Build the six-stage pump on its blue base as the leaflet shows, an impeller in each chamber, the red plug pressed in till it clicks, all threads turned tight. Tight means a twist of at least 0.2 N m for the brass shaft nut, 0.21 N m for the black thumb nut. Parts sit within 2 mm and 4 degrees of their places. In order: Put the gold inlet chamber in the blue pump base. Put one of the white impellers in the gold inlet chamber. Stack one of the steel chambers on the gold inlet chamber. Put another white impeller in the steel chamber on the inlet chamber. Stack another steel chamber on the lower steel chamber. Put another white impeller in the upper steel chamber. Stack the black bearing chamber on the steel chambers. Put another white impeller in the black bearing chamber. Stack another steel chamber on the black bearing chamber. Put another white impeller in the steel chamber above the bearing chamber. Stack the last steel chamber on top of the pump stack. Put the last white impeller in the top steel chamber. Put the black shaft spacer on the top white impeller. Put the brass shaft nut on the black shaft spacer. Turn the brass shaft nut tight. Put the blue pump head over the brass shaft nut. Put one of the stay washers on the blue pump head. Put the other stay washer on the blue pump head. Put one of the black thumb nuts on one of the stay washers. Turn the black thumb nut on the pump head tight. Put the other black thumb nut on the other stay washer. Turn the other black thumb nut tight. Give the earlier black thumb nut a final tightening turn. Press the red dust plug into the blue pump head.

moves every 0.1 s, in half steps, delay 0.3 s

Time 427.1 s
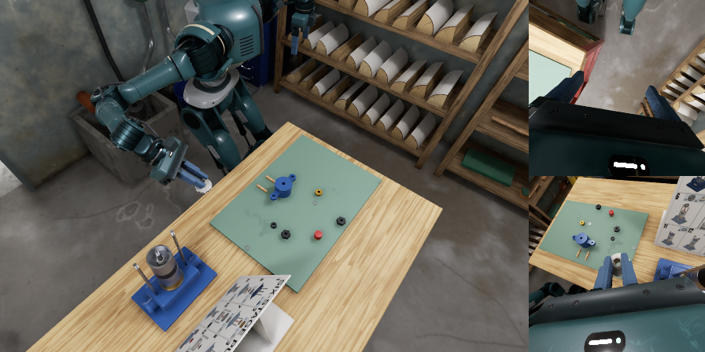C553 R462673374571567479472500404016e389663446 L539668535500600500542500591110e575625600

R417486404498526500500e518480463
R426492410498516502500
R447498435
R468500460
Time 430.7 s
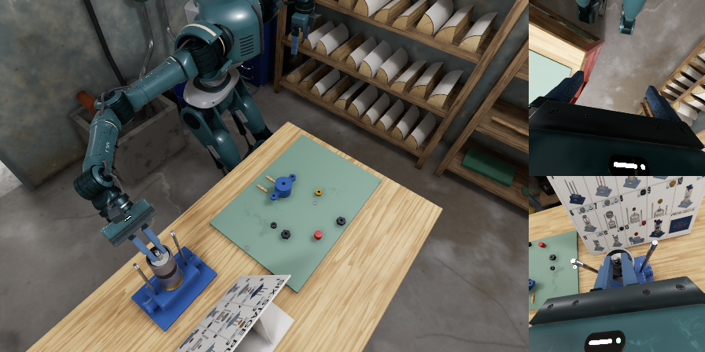C553 R445681330557567453437500423016e400657429 L539669535500600500542500591110e575625600

hold
hold
R490490508
R478474518
R460452534
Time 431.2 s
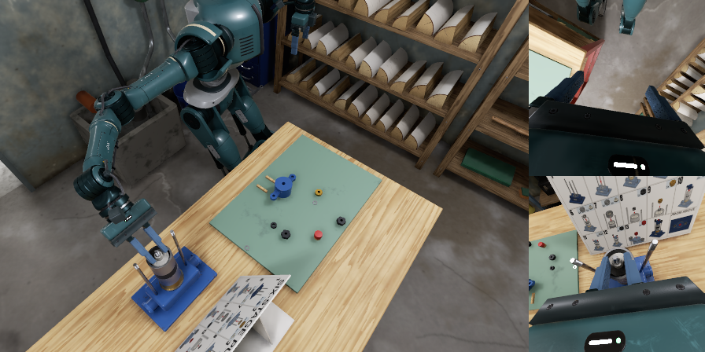C553 R445682330557567453437500423025e400657429 L539669535500600500542500591110e575625600

R454438551e467498538
R481444576e460510553
R524462595
R562486600
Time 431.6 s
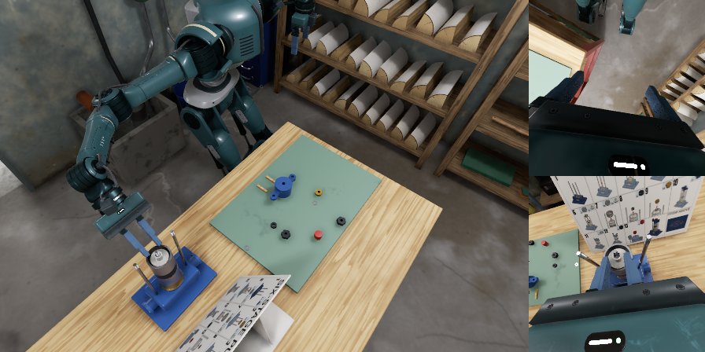C553 R440676334557567453436500423025e397656432 L539669535500600500542500591110e575625600

R582506592500500500507
R598528575500504500500e482504533
R606544558502506500500e493504513
R609556543502508498500e504498491
